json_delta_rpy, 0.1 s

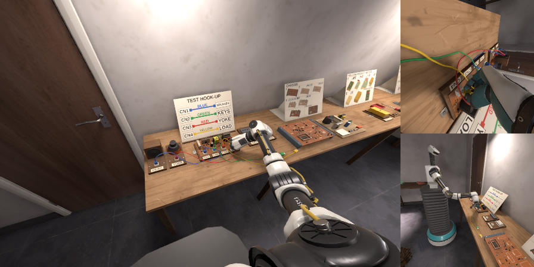R 552 -435 50, 68 -5 -73, -19 95 -25, 0, tips 6 39 122, 16 58 125, 6 45 63, -11 43 56, -22 42 51. Base. Head -20 42. Camera 77 -34 694, 69 -25 -68, -34 -94 0

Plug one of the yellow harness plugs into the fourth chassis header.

{"arm": {"thumb": {"thumb_x": 0.1, "thumb_y": -1.4, "thumb_z": -0.1}, "index": {"index_x": 0.1, "index_y": 1.0, "index_z": 0.0}}}
